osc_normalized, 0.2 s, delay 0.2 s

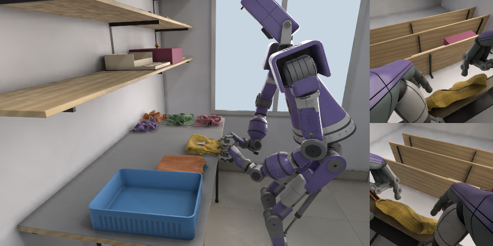R 353 -119 3, 85 43 -31, 28 14 95, 33, tips 15 14 124, 15 80 125, 6 43 75, -10 40 66. L 352 -10 2, 85 -43 -31, -28 14 -95, 33, tips 15 -14 124, 15 -81 126, 6 -43 74, -10 -40 66. Base. Camera 285 1160 569, 21 -93 -32, -98 -21 -3

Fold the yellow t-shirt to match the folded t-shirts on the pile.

[-0.001, 0.002, 0.014, -0.029, 0.046, 0.000, 0.53, -0.002, 0.019, -0.002, 0.000, -0.022, -0.002, 0.004, 0.000, 0.002, 0.000, 0.000, 0.002, 0.002, 0.000, 0.017, 0.018, 0.050, 0.000, 0.53, -0.001, -0.017, -0.002, -0.001, 0.030, -0.002, -0.004, 0.001, -0.002, 0.000, 0.004, 0.000, 0.000, 0.000, 0.000]
